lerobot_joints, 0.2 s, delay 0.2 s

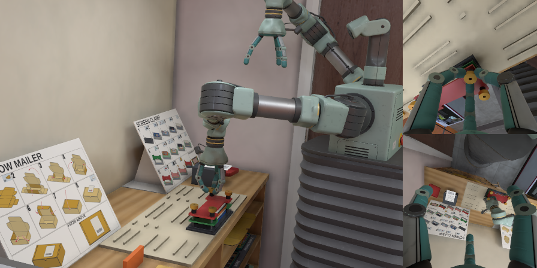R joints 132 9 -80 78 -108 145 113, 382 1 512, 0 0 -100, 0 100 0, 142, tips 0 -82 147, 71 41 147, -71 41 147. L joints 100 45 -116 113 -115 83 -37, 452 231 86, 0 1 -100, 17 -98 -1, 18, tips 0 18 146, 15 -8 145, -15 -8 146. Torso joints 411. Base. Camera -283 1517 577, 51 -84 -20, -85 -53 6
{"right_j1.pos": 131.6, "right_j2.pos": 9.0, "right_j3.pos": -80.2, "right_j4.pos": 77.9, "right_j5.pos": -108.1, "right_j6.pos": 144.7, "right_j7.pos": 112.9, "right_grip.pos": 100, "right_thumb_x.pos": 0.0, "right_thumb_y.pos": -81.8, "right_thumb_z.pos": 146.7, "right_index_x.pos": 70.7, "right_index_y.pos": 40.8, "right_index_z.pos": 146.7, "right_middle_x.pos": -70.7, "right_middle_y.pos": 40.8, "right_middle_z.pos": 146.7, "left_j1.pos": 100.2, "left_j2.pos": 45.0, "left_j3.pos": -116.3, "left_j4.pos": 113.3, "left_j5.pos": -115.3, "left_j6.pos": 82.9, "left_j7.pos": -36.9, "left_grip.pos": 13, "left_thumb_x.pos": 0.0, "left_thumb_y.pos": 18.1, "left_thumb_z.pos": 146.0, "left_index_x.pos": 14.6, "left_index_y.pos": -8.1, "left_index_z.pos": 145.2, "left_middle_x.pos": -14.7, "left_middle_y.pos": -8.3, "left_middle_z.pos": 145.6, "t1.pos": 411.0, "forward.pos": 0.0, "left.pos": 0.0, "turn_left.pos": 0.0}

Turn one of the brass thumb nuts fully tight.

{"right_j1.pos": 131.6, "right_j2.pos": 9.0, "right_j3.pos": -80.1, "right_j4.pos": 78.0, "right_j5.pos": -108.1, "right_j6.pos": 144.7, "right_j7.pos": 113.0, "right_grip.pos": 100, "right_thumb_x.pos": 0.0, "right_thumb_y.pos": -81.8, "right_thumb_z.pos": 146.7, "right_index_x.pos": 70.7, "right_index_y.pos": 40.8, "right_index_z.pos": 146.8, "right_middle_x.pos": -70.7, "right_middle_y.pos": 40.8, "right_middle_z.pos": 146.8, "left_j1.pos": 100.3, "left_j2.pos": 45.0, "left_j3.pos": -116.2, "left_j4.pos": 113.4, "left_j5.pos": -115.3, "left_j6.pos": 83.0, "left_j7.pos": -36.8, "left_grip.pos": 15, "left_thumb_x.pos": 0.0, "left_thumb_y.pos": -11.9, "left_thumb_z.pos": 125.0, "left_index_x.pos": -18.8, "left_index_y.pos": 10.9, "left_index_z.pos": 116.4, "left_middle_x.pos": 20.3, "left_middle_y.pos": 11.7, "left_middle_z.pos": 114.6, "t1.pos": 411.1, "forward.pos": 0.2, "left.pos": -0.1, "turn_left.pos": 0.0}
